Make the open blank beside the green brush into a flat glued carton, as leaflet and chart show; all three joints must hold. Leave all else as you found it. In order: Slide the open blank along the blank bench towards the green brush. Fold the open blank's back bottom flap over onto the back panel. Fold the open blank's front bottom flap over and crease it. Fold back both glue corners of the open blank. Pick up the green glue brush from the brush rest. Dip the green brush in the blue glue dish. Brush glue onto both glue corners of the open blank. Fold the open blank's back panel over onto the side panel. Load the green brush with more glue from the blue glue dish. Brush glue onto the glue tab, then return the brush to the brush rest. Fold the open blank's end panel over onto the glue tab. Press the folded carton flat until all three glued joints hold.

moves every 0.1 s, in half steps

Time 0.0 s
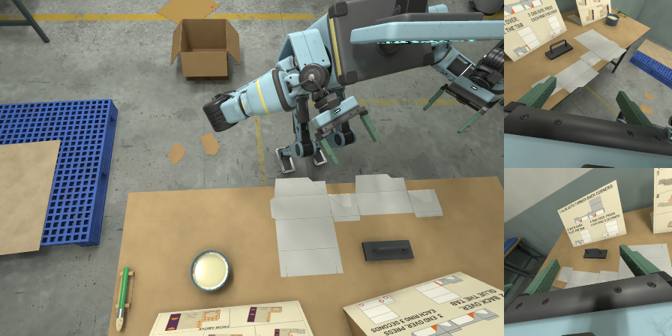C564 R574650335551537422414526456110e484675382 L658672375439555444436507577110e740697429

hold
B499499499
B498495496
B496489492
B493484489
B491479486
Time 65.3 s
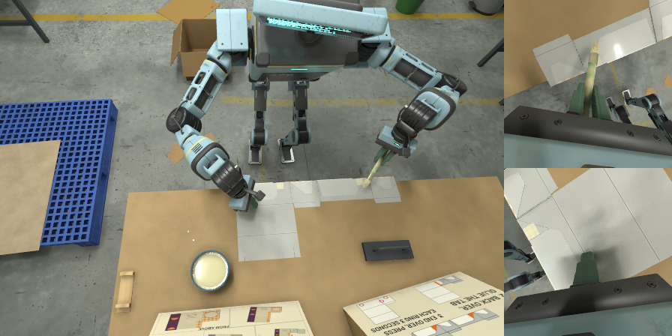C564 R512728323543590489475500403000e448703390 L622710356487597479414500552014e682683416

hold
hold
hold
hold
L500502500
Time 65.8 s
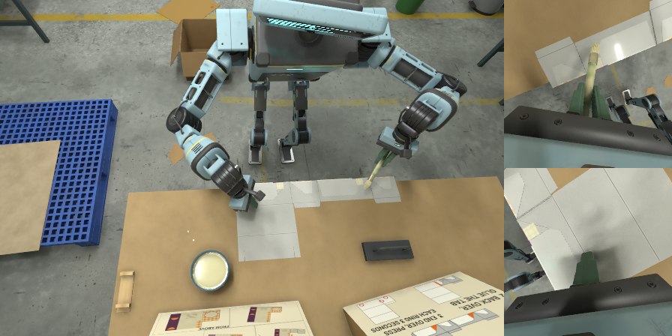C564 R512728323543590489475500403000e448703390 L622710355488597479415500552014e682683415

hold
hold
hold
R492486512499502499500 L501474499
R484468526498504496500 L500456494497498500500
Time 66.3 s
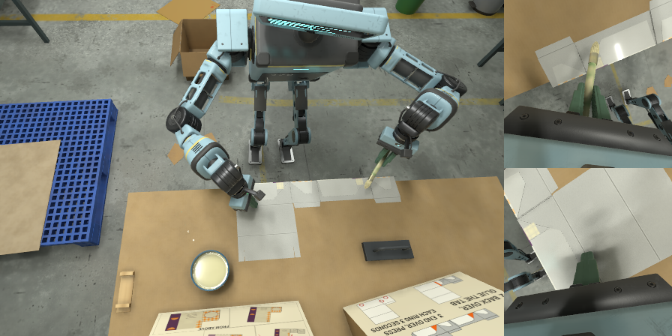C564 R512727324543589488474500403000e447703391 L622708355487597479414500552014e682682415

R475474539495512487500 L492478479486494506500
R468498550491518481500 L487516464478492512500
R464508554490520478500 L485538454472490516500
R464510554490520475500 L483546453470488516500
R464510554490520475500 L483548453468490514500
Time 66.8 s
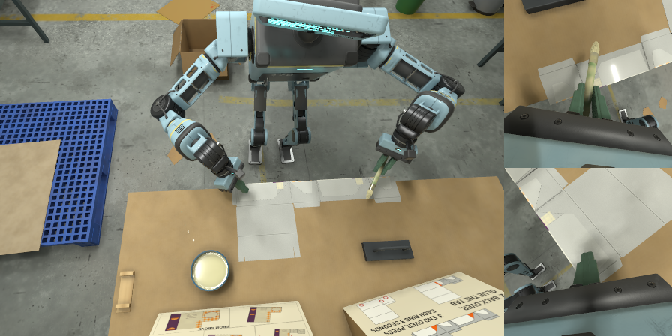C564 R503726336555579474459498409000e429707409 L619711346481589459411501545014e683687418

R464510554490520478500 L485548451470490516500
R466510553490520478500 L486548453470488516500
R467514548489518476500 L488548457471488514500
R480526531489512479500 L491544471481492509500e501526511
R496538510489506482500 L495542485490496505500e500516508
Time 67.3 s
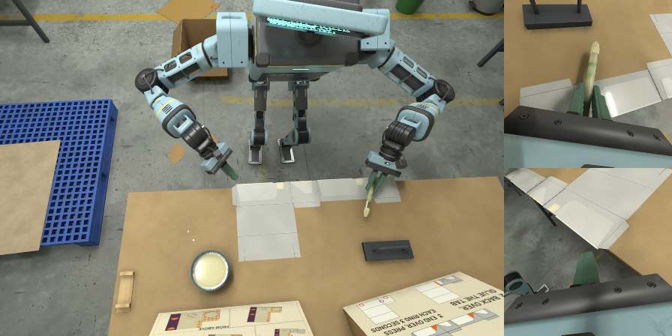C564 R494730349564563456444499417000e413702435 L616724335475573436407500536014e684696422

R507540493492502485500 L498538493
R510532482494500489500 L499532499
R513518477 L500518500
R514502475 L501508501500500500500
R512476484
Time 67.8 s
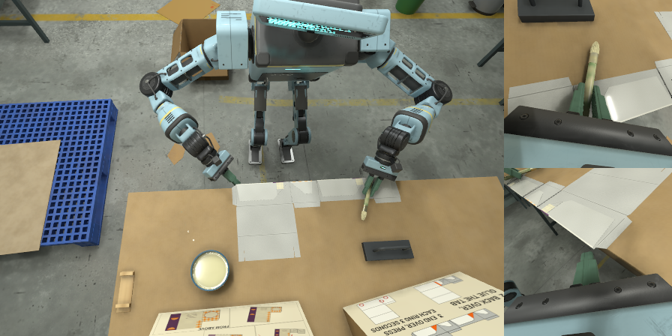C564 R497736345568556453443500418000e416709435 L615730334475571434407501536014e683699423

R507454498
R503440503
R507434501
R515426498
R524418495
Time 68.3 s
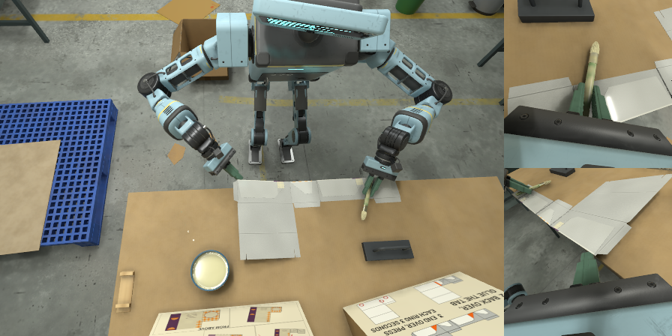C564 R500720345568556453443500418000e416705430 L615730334475571434407501536014e683699423

R538414494500498503500
R551418495503498506500
R563426490505496507500
R574436484506494508500
R583446480508494510500
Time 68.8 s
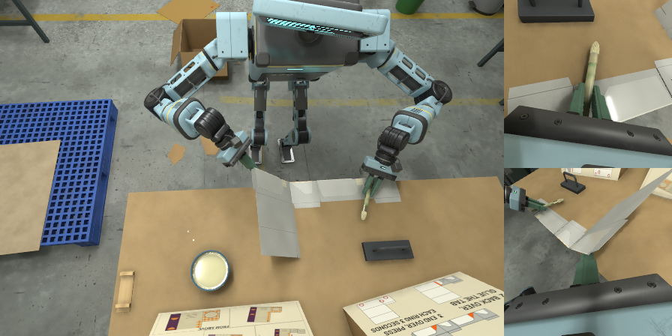C564 R514698343567561457446500416000e427704410 L615730334475571434407501536014e683699423

R587458482506494511500
R593472484506494511500
R597484488506494511500
R600500491505496510500
R600514491505496510500
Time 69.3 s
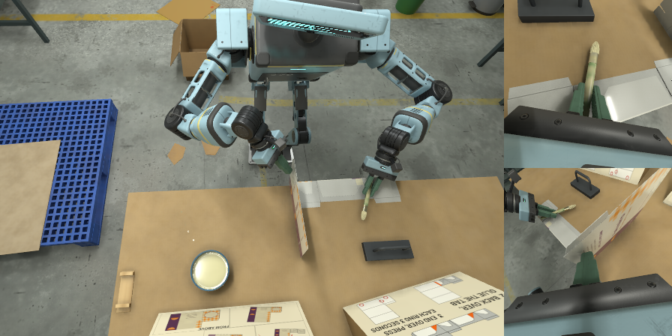C564 R540692339562570465451500413000e450699387 L615730334475571434407501536014e683699423

R597526488506496511500
R594532483506498511500
R589536476505498510500
R586540467505498510500
R582544463505498510500
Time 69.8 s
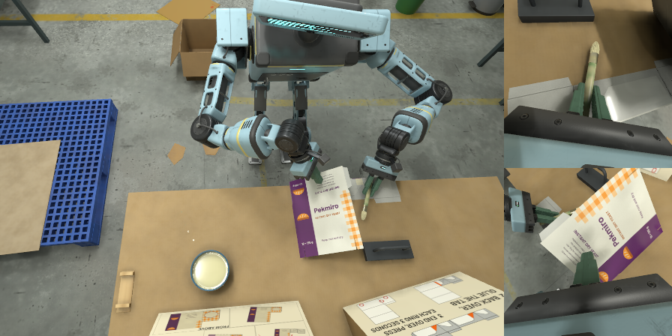C564 R566701334555578471453500412000e474696378 L615730334475571434407501536014e683699423

R579544461503498508500
R576546458505498507500
R571548454503498508500
R566552454503498508500
R559554456503498506500
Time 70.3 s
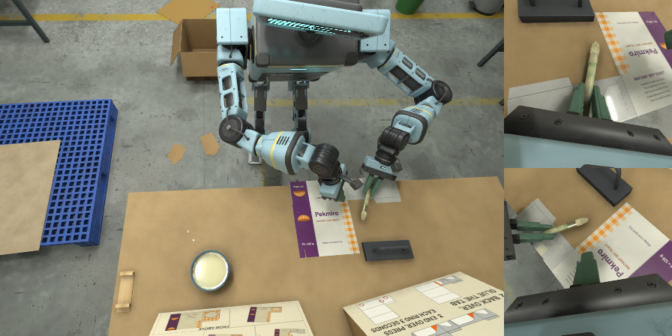C564 R586714322549584476455500411000e498692376 L615730334475571434407501536014e683699423

R542556463
R524558470500500500500
R510548482
R503532494
R499522499
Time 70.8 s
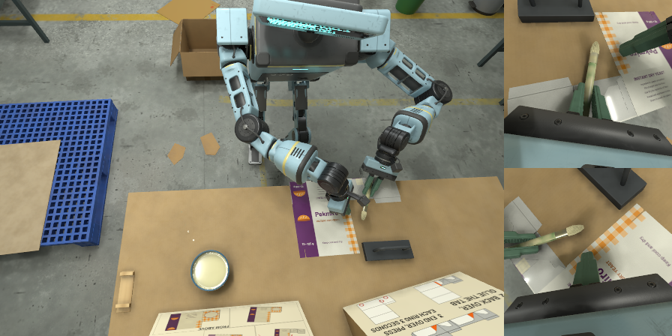C564 R593726316548585477456500410000e508693378 L615730334475571434407501536014e683699423

R499518499
hold
hold
R490484502 L501478501
R482458505 L503448503504498501500
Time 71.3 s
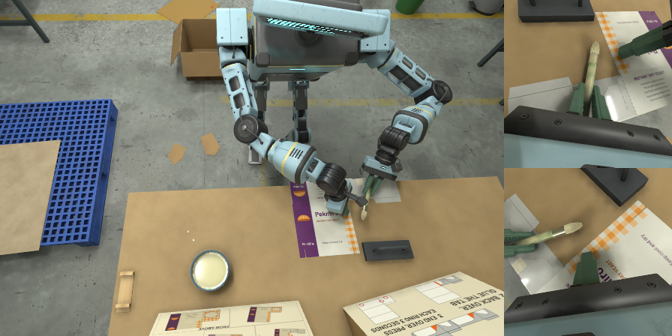C564 R592727316548585476455500410000e507694378 L616729334475572435407500536014e684698423

R478438507 L511418502507494501500
R472436507 L520410505511486502500
R457444509 L524406503516478503500
R438458512 L520404505519472506500e487452464
R418472513 L504402501520468505500
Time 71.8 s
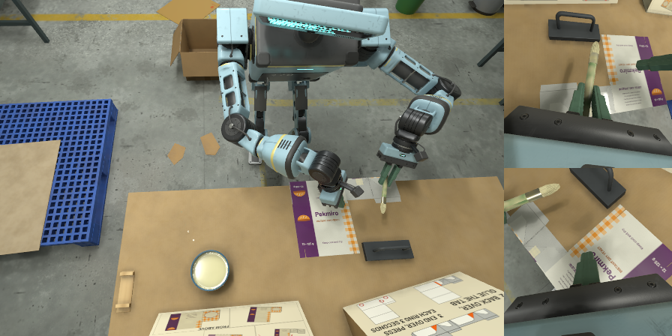C564 R581712319548584476455500410000e496690375 L621704335482578440402493520014e682688417

R409484514 L486404498517468502500
R404492513 L464414483516466501500
R403492515 L449426467513464501500
R404492513 L441448452510464498500
R409492514501500501500 L440470441508464497500e411438438
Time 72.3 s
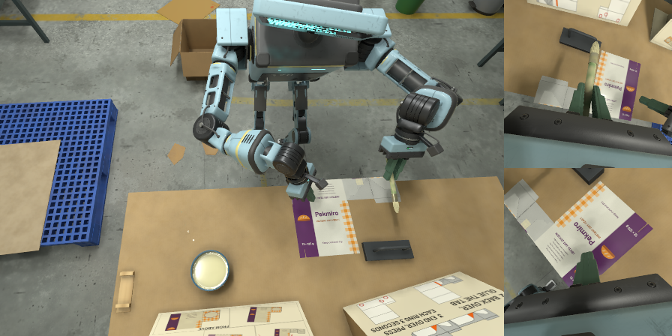C564 R555708323548584476455500411000e472694378 L611683328500586448401491486014e664674396

R427494512 L448494432507464495500e411444449
R448494507 L461510430505464494500
R475500504 L476532435505464494500
L487540443505466494500
R500500500 L495540458504472496500
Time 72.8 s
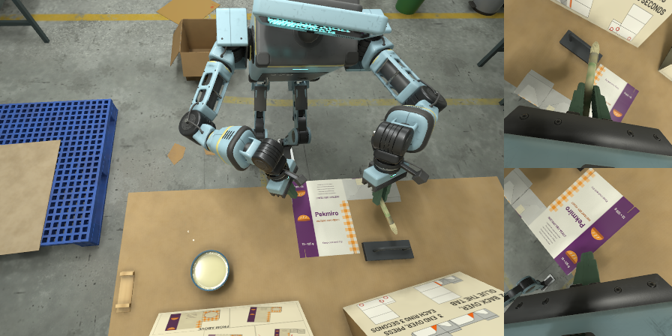C564 R543707325548585476455500410000e462694381 L602686310520588458412498453014e640666385

L500532470501478496500
L502520483
hold
L501502499500500500500
L501502501
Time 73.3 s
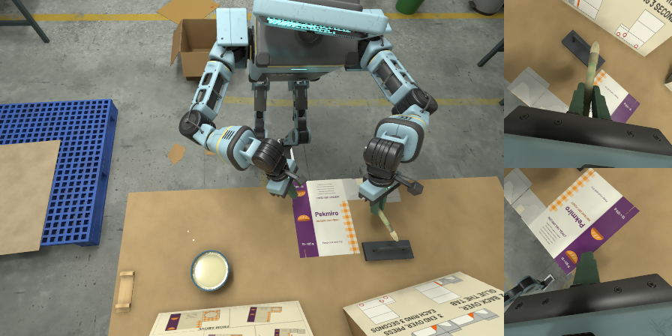C564 R543707325547585476455500411000e462694381 L602690306526588461417500445014e634666383

hold
hold
hold
R503502500
hold
